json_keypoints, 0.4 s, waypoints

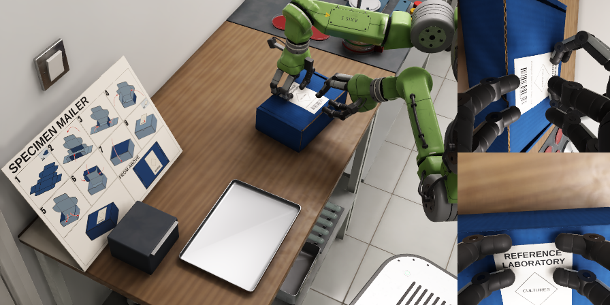R 578 46 78, 4 0 -100, 0 -100 0, 36, tips 19 -26 131, 18 26 130, -18 26 131, -18 -26 131. L 465 40 112, 82 10 -57, 57 2 82, 26, tips 18 21 146, 18 -22 147, -18 -21 147, -18 21 147. Base. Camera -105 1095 1129, 45 -52 -72, -75 -66 0
{"right": {"points": [573.3, 45.7, 198.4, 577.7, 73.7, 78.4, 577.7, 17.4, 78.5], "thumb": [18.5, -26.0, 130.7], "index": [18.4, 26.3, 130.1], "middle": [-18.4, 25.5, 130.8], "ring": [-18.4, -26.0, 130.5]}, "left": {"points": [367.5, 28.1, 180.5, 478.6, 40.9, 131.2, 452.2, 40.0, 93.1], "thumb": [18.0, 20.9, 146.3], "index": [18.4, -21.5, 146.6], "middle": [-18.4, -21.2, 147.0], "ring": [-18.4, 20.7, 146.7]}, "base": [0.0, 0.0, 0.000]}

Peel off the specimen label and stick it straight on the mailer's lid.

{"right": {"points": [572.8, 44.7, 195.4, 577.2, 72.8, 75.5, 577.3, 16.8, 75.5], "thumb": [18.5, -26.5, 130.7], "index": [18.4, 26.4, 130.0], "middle": [-18.4, 29.4, 132.8], "ring": [-18.4, -26.6, 131.6]}, "left": {"points": [337.4, 36.9, 142.0, 450.8, 43.0, 97.2, 426.4, 42.4, 58.5], "thumb": [18.0, 21.0, 146.3], "index": [18.4, -21.1, 146.6], "middle": [-18.4, -21.0, 147.0], "ring": [-18.4, 20.3, 146.6]}, "base": [0.0, -0.1, 0.000]}
